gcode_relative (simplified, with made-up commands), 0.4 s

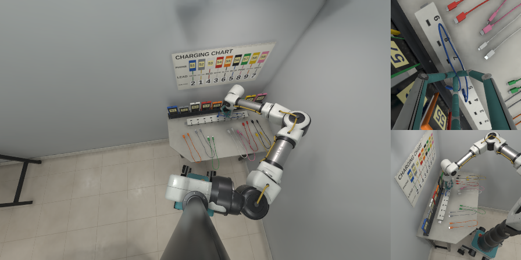R 604 -130 60, 0 0 -100, -81 58 0, 3, tips 0 -8 199, 8 4 199, -7 3 199. Base. Camera 37 4 1095, 35 7 -93, 20 -98 0

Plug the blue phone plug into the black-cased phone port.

G91 G1 X-9.3 Y-11.1 Z44.7 A0.0 B0.0 C0.0 S0.0
M100 (thumb) 0.0 3.6 -1.8
M100 (index) -5.4 -3.1 -2.9
M100 (middle) 5.5 -2.9 -3.1
